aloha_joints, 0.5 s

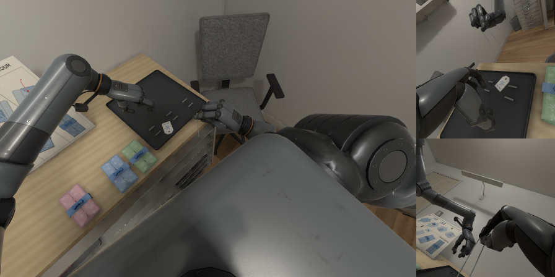R joints -54 46 -13 137 4 42 17, 339 -183 1031, 77 58 -28, 22 17 96, 0, tips 15 41 123, 24 48 124, 6 45 63, -14 43 56. L joints 60 31 -51 88 96 -76 -58, 539 -51 957, 5 -6 -100, 43 90 -3, 29, tips 17 -14 110, 27 -76 109, 6 -44 75, -13 -40 67. Torso joints 685. Base. Camera 100 -38 1419, 36 -28 -89, -61 -79 0
[1.041, 0.537, -0.899, 1.535, 1.672, -1.322, -1.020, 0.30, 0.017, -0.014, 0.110, 0.027, -0.076, 0.109, 0.006, -0.044, 0.075, -0.013, -0.040, 0.067, -0.950, 0.796, -0.220, 2.400, 0.072, 0.728, 0.296, 0.00, 0.015, 0.041, 0.123, 0.024, 0.048, 0.124, 0.006, 0.045, 0.063, -0.014, 0.043, 0.056, 0.685, 0.000, 0.000, 0.000]

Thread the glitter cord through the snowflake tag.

[0.961, 0.549, -0.974, 1.722, 1.480, -1.157, -0.797, 0.22, 0.017, -0.019, 0.108, 0.026, -0.073, 0.109, 0.006, -0.043, 0.075, -0.013, -0.041, 0.067, -0.606, 1.271, -0.042, 2.210, 0.169, 0.973, 0.740, 0.00, 0.018, 0.052, 0.119, 0.023, 0.038, 0.119, 0.006, 0.045, 0.063, -0.013, 0.042, 0.056, 0.685, 0.000, 0.000, 0.000]
